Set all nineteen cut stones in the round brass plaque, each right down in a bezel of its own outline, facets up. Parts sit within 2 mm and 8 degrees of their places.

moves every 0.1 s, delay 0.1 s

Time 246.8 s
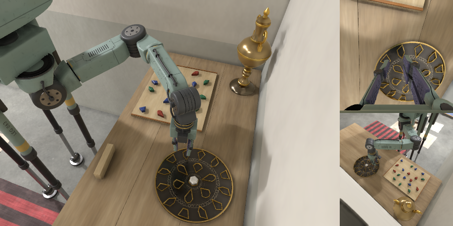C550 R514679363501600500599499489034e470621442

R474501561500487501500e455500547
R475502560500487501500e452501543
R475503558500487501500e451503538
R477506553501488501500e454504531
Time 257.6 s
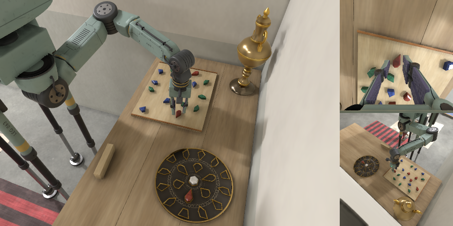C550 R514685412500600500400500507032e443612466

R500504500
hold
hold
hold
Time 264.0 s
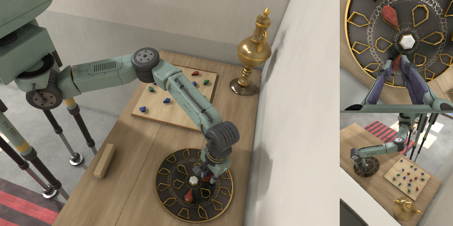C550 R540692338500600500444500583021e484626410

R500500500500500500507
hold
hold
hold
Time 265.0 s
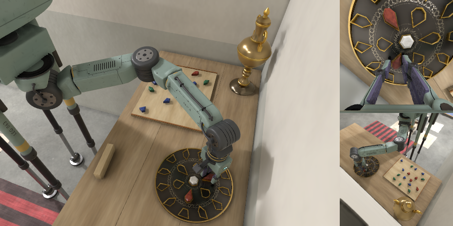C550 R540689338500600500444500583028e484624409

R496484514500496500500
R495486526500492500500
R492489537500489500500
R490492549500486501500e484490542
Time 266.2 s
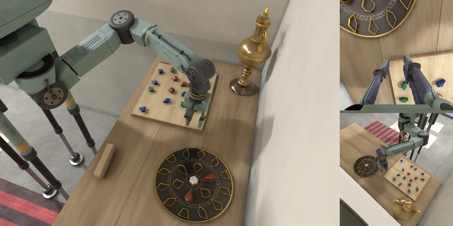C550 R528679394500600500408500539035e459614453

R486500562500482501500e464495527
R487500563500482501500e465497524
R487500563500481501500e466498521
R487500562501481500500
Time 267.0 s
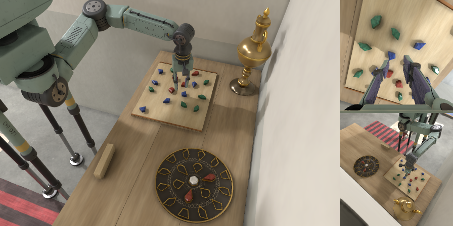C550 R516679448500600499401500484035e429613473

R490508547501486500500e484505507
R492510535501490500500e489505505
R494510525500493500500
R497510515500496500500
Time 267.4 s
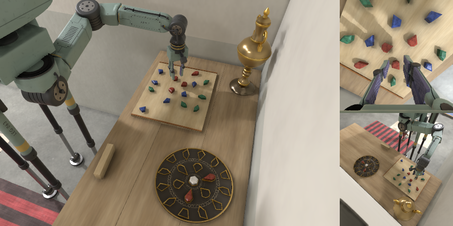C550 R512682468500600500407500464035e422615476

R499509507501498500500
R500506502501499500500
R500504500
hold
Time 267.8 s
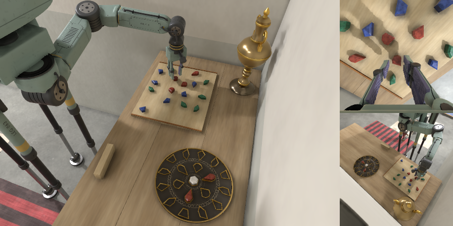C550 R511686473500600500408500460035e421617477

hold
hold
R500503500
R500506500
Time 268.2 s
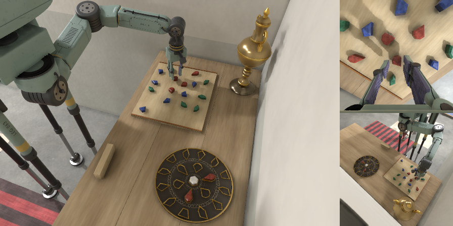C550 R511687473500600500408500460036e421617477

R500508500
R500507500
R499505500
R499503500
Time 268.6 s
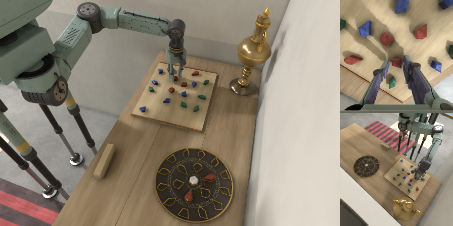C550 R511690473500600500408500460035e421619478

R500502500
hold
hold
R500500500500501500465
hold
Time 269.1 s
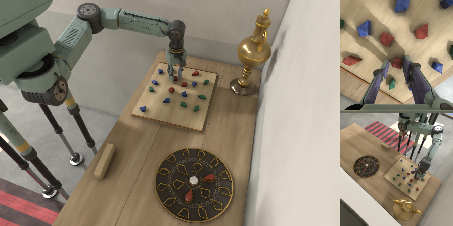C550 R511690473500600500408500460035e421619478

R500500500500500500500
hold
hold
hold
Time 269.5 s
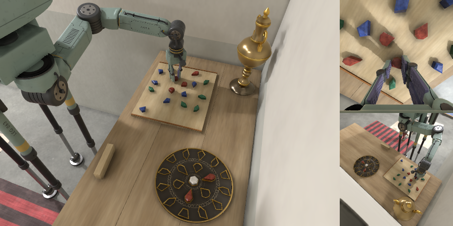C550 R511690473500600500408500461025e421619478

hold
hold
hold
hold
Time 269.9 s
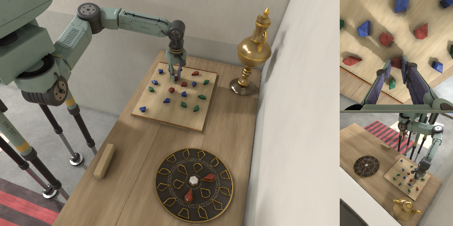C550 R511690473500600500408500461024e421619478

R500496500
R500491500
R500486500
R500484499e500489497
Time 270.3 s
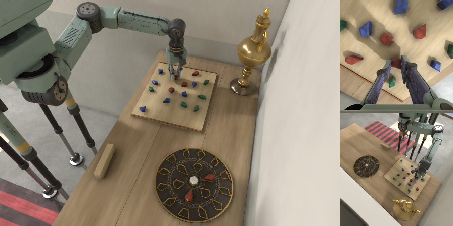C550 R511688473500600500408500461024e421618478

R500485493500503500500
R500486485500507500500
R500489473500514501500
R500491462500519501500
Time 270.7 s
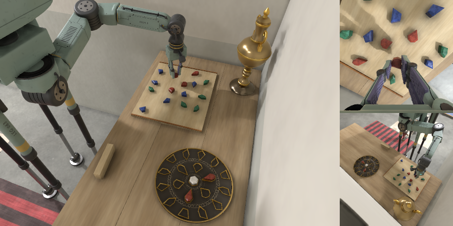C550 R511682468500600500406500467024e420614477

R501494450500524500500e509495496
R501496441499529500500e514495494
R501498436499531500500e518498493
R500499436499531500500e522501492
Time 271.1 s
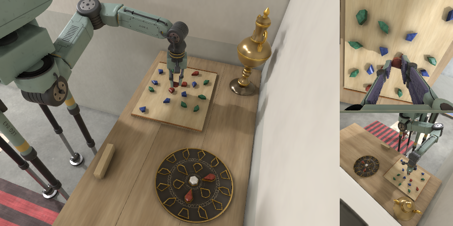C550 R511679446500600500400500505024e424612475

R500499434499532500500e526502490
R500500435500532500500e530502487
R501501434500533500500e533503484
R501500434499532501500e536503480
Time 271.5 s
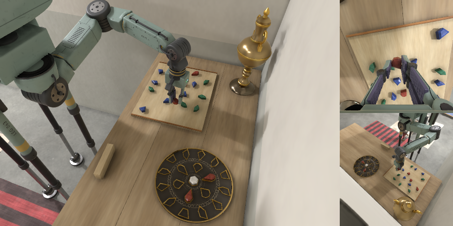C550 R511679418500600501413500550024e435613470

R500500435499532501500e537503477
R500500435499532500500e537503474
R501500435499532499500
R501500433500532500500
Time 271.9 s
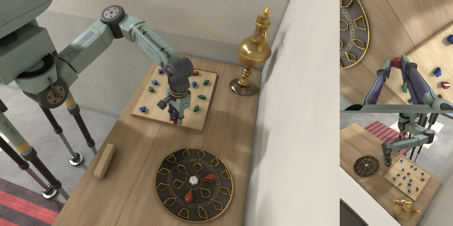C550 R511679390500600500446500584024e451613461

R500500435500532500500e538505461
R500500435499532500500e535503458
R501501435499532500500e533505455
R501503436499531500500e530507454
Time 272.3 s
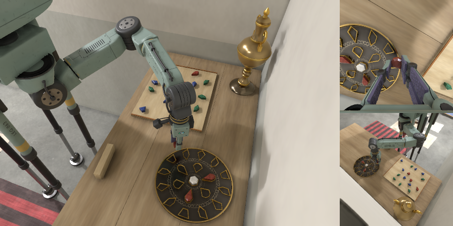C550 R512679362499600500491500600024e468616444

R500506441499529499500
R500508450499524499500
R500509464499517499500
R501511474500513500500
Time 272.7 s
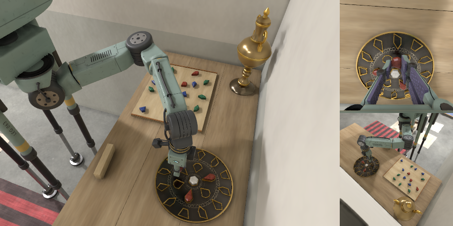C550 R512682339499600500530500595024e479619425

R501510486500508500500
R500509493
R500506498499501499500
R500504499e500500500
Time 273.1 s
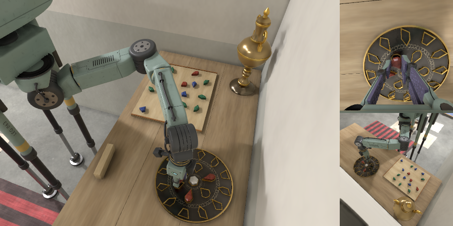C550 R512686333500600500539500592024e482623418

Re499497501
hold
R500500501
hold
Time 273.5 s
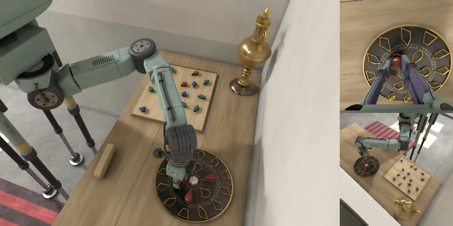C550 R512687333500600500539500592024e482622418

R500500500
hold
hold
R499500499
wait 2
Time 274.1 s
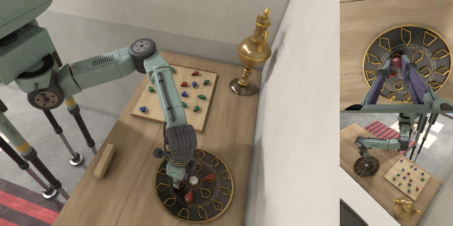C550 R512687333500600500539500592024e482622418

hold
R500501500
R501503500
R501505500
R500505500
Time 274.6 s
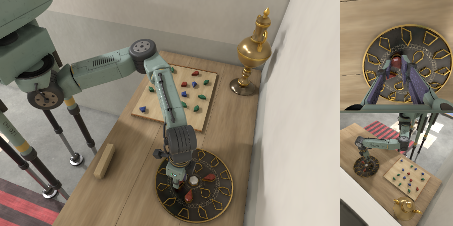C550 R512688333500600500539500592024e482623418

R500505500
R500505500
R500505500
R500505500
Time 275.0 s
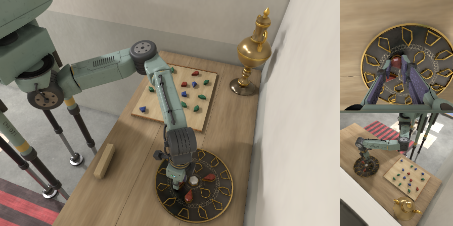C550 R512690333500600500539500592024e482624418

R500505500
R500504500
hold
hold
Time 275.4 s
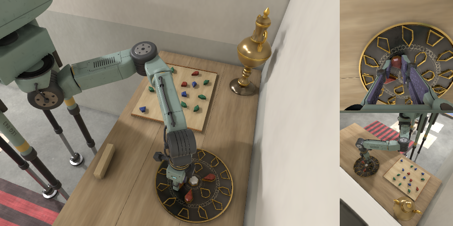C550 R512692333500600500539500592024e482625418

hold
R500500500500500500510
R500500500500500500507
hold
hold
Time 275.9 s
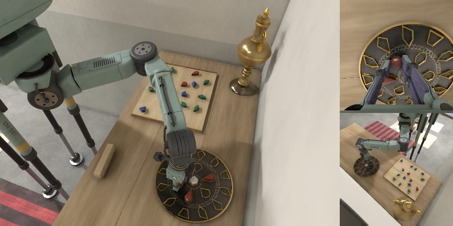C550 R512692333500600500539500592031e482625418

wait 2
R500496500
R500492500
R500487500
R500484501500500500504
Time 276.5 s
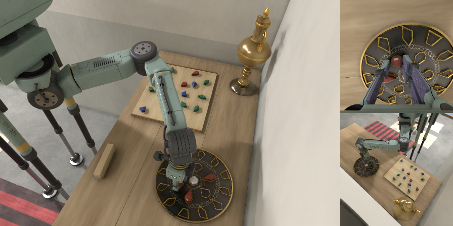C550 R512690333500600500539500592031e482625418

R501483507500498500500e496487505
R501484515500494500500e494488512
R502486528500490500500e490491523
R503488539500486501500e486493532
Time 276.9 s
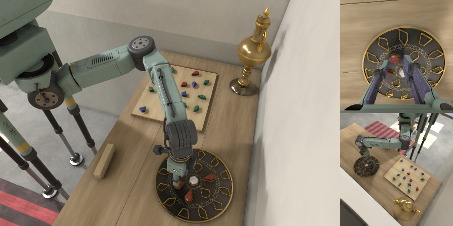C550 R512683336501600500536500593035e481620421

R505492551500482501500e481493539
R505495559500479500500e476494544
R505498565500477500500e471496547
R505499566501477501500e470496542
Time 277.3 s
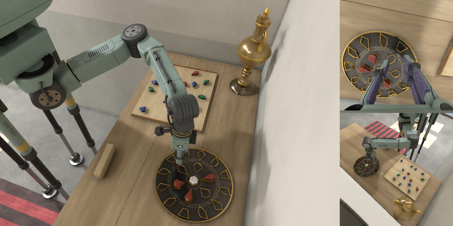C550 R514680356500600500511500599035e472617437

R506499567501476501500e468498540
R505500567501476500500e467500537
R505500568500476500500e466498533
R505500567500477500500e467497528
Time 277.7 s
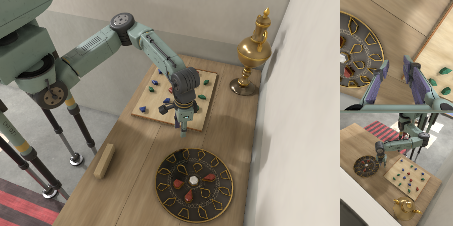C550 R516679385500600500476500597035e459617455

R506500568501476500500e468499525
R505500565501477501500e471501521
R506500566500476501500e473501518
R506501566500476500500e475500515
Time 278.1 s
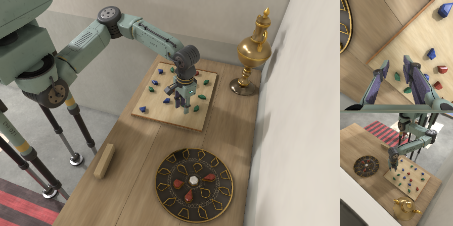C550 R518679413500600500444500583036e445617466

R506502568501476500500e477501513
R505502564501478500500e482502510
R504505558501480500500e486504508
R504508551501482500500e490506506
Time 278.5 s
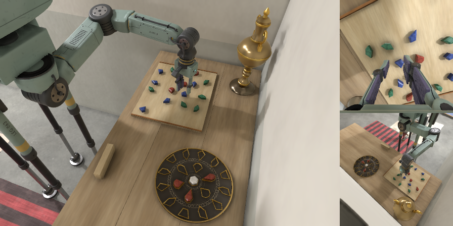C550 R520680441500600499419500559035e435617472

R504510537501487500500e496506503
R503511526501490500500e498505502
R501510514501494499500
R501508507
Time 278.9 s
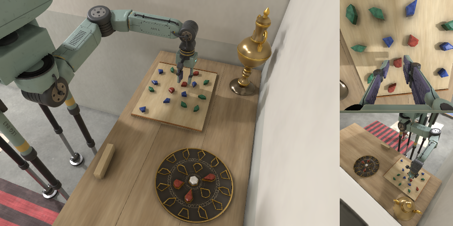C550 R522684459499600500409500540035e433620474

R500506503
R500504500500500500500
R500502500
hold
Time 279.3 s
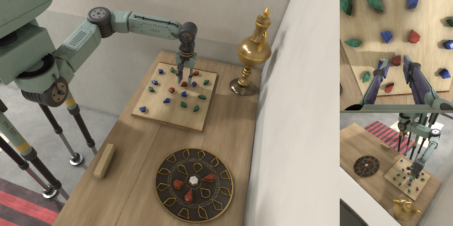C550 R522686461500600500408500538035e432622474

hold
R500500499
hold
R501503500
R501506501500501500500
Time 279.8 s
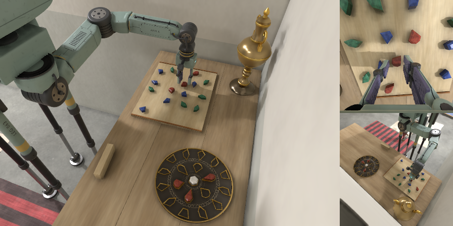C550 R522687461500600500408500538035e432622474

R501508500
R500507500
R500505500
R500503500
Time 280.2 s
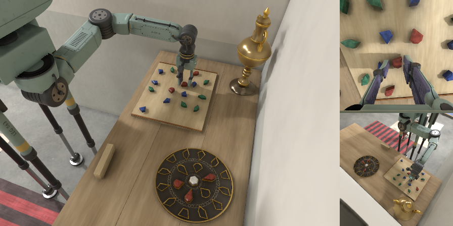C550 R522689461500600500408500539035e433623474

R500502500
hold
R500500500500500500465
hold
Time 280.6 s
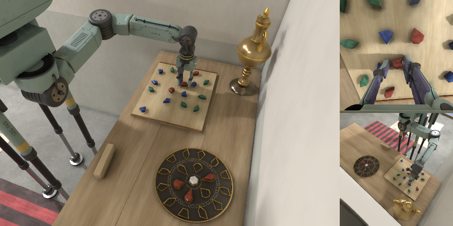C550 R522690461500600500408500539035e433624474

hold
hold
hold
hold
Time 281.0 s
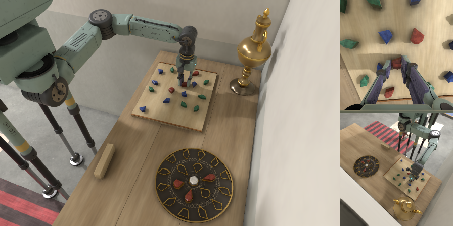C550 R522690461500600500408500539025e433624474

hold
hold
hold
hold
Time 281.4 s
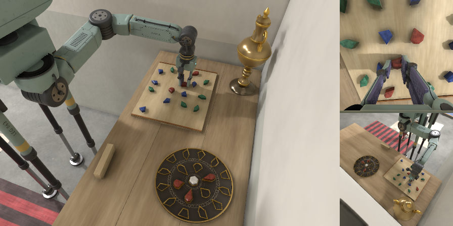C550 R522690461500600500408500539024e433624474

R500496500
R500491500
R500486500
R500485499e500490498
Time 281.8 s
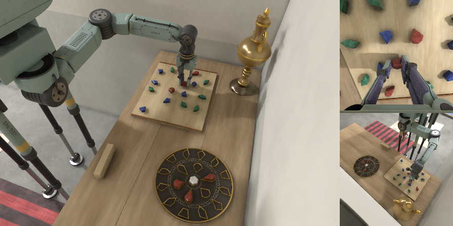C550 R522689461500600500408500539024e433623474

R500485494500502500500
R501486486500504500500
R503489474500507500500
R504492462500511501500
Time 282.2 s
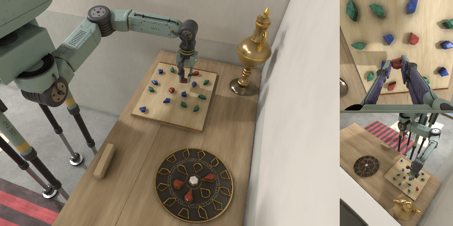C550 R522682458500600500409500542024e433619473

R505494450500515501500e516494490
R505496443500517500500e519494488
R506498439500518500500e523498486
R506499437499518500500e525499484
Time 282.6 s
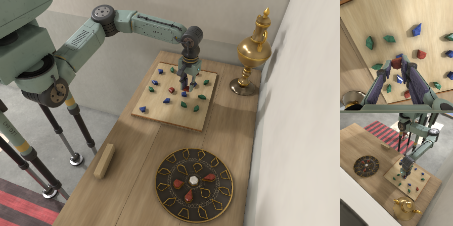C550 R524679438500600501419499559024e440617469

R506500436499519500500e528500481
R506500436499519500500e530501478
R506500435499519500500e532501474
R506500437500518500500e531501472
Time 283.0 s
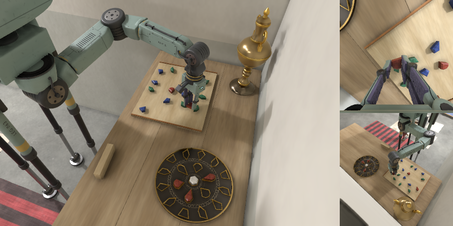C550 R527679411500600500439500579024e452617461

R506500436500519500500e532502468
R506500435499519500500e531502465
R506500436499519500500
R506499437500519499500
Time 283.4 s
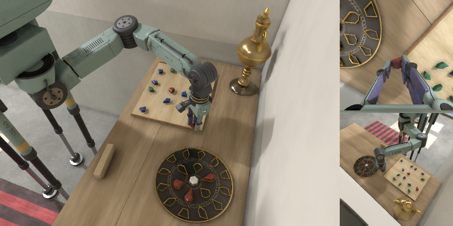C550 R529679384499600500463500593024e465618447

R506500437500519499500e527503456
R506500437499518499500e524502454
R506501437499518500500e521504452
R506503437500519500500e518507450
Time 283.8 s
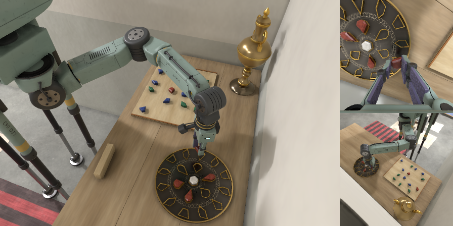C550 R532679357499600500490500599024e477619428

R505506444500517499500e515507452
R504508451499514499500e511508458
R504510463499510499500
R503511476500507499500
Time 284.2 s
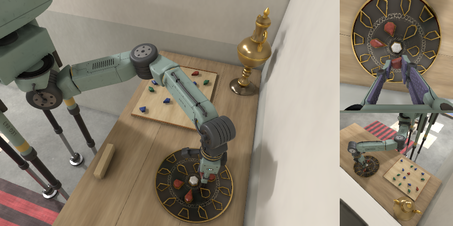C550 R534681332499600500515500599024e484622407

R502510486500505499500
R501508494
R500506498
R500504500499500500500
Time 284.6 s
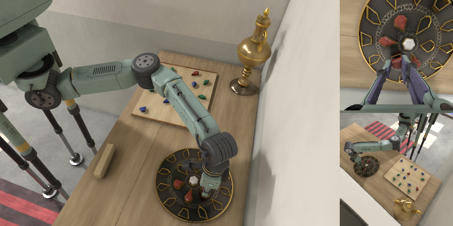C550 R535686325500600501522499598024e486625400

R500502500
hold
R500500500
hold
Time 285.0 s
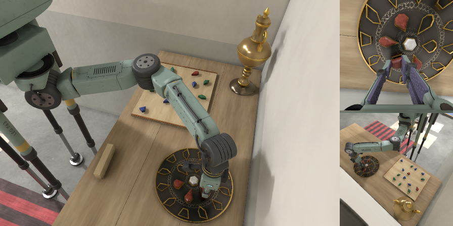C550 R535687325500600500522500597024e486626401

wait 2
R501501500
R501503500
R501505501
R500505501
R500505500
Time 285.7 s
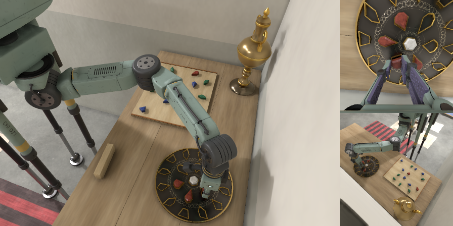C550 R535688325500600500522500598024e486627401

R500505500
R500505500
R500505500
R500505500
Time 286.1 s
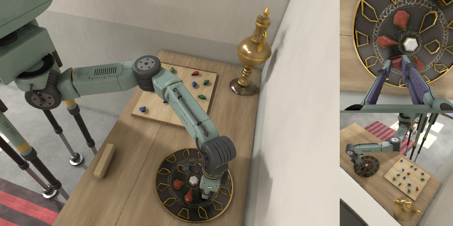C550 R535690325500600500522500598024e486628401

R500504499
R500502500
hold
hold
